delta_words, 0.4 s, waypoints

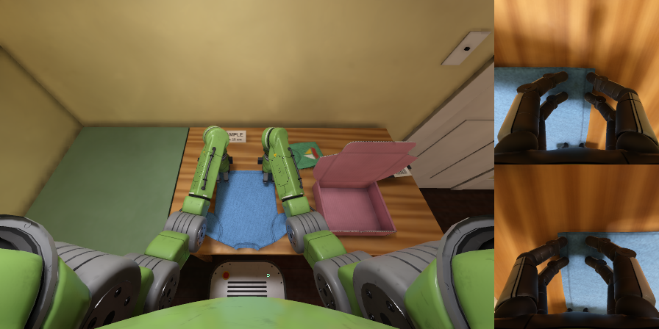R 96 740 417, 0 100 0, -1 0 -100, 26, tips 18 -21 147, 18 21 147, -18 21 147, -18 -21 147. L -106 740 420, 0 100 0, 0 0 100, 27, tips 18 22 146, 18 -21 147, -18 -21 146, -18 21 147. Base. Head 0 57. Camera 756, 0 84 54, 100 0 0

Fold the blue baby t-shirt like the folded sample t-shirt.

R right 3 down 4 away 30 tipaway 0 open 1t500499500i500500500m500499500r500498500 L right 1 down 3 away 29 tipaway 0 open 1t501501501i500499500m500501500r500502501 B500500500 E500500
